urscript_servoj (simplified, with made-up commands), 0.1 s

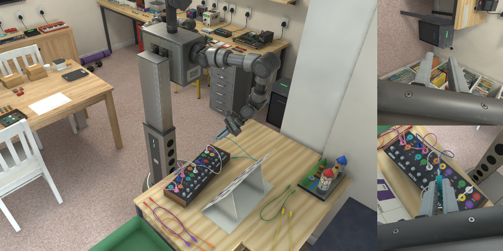R joints 8 107 -90 123 -44 14 118, -81 -492 1057, -59 42 -69, 47 87 13, 10. L joints 83 41 -89 112 -60 -51 45, 639 226 1158, 76 -5 -64, 63 -19 76, 25. Torso joints 925. Base. Camera -1080 -1244 2115, 56 55 -62, 70 -72 -2
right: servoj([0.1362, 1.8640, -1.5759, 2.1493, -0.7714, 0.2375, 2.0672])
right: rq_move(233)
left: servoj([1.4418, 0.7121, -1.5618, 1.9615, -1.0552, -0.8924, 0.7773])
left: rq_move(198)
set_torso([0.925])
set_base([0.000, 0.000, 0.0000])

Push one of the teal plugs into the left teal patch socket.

right: servoj([0.0741, 1.8245, -1.6228, 2.1806, -0.7800, 0.0702, 1.8089])
right: rq_move(255)
left: servoj([1.4420, 0.7123, -1.5618, 1.9625, -1.0562, -0.8929, 0.7785])
set_base([0.000, 0.000, 0.0001])
